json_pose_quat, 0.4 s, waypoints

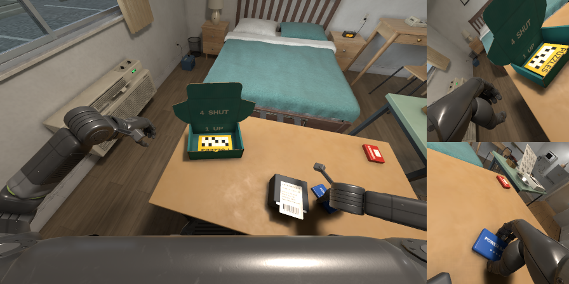R 216 -455 815, 0 -1 -100, 33 -95 1, 53, tips 15 12 124, 21 80 125, 4 80 125, -13 80 122, -27 76 109. L 393 248 964, 1 1 -100, -97 26 -1, 26, tips 15 -27 124, 21 -68 125, 4 -67 125, -12 -68 121, -27 -70 109. Base. Head 0 54. Camera 71 -1 1410, 57 0 -82, 0 -100 0
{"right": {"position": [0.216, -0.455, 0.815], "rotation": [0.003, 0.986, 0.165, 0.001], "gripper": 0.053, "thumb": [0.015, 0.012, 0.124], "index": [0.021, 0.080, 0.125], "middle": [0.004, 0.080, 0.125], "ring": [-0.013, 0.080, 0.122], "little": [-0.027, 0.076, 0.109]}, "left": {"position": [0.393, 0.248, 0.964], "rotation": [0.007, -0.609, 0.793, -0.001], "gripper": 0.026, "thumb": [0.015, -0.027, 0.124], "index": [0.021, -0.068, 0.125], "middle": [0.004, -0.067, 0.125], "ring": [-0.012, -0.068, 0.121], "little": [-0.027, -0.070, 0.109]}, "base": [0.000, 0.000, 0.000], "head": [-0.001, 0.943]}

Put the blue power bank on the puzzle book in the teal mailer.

{"right": {"position": [0.217, -0.455, 0.826], "rotation": [0.002, 0.986, 0.165, 0.001], "gripper": 0.037, "thumb": [0.016, 0.037, 0.120], "index": [0.021, 0.067, 0.123], "middle": [0.004, 0.071, 0.123], "ring": [-0.013, 0.076, 0.122]}, "left": {"little": [-0.027, -0.069, 0.109]}}
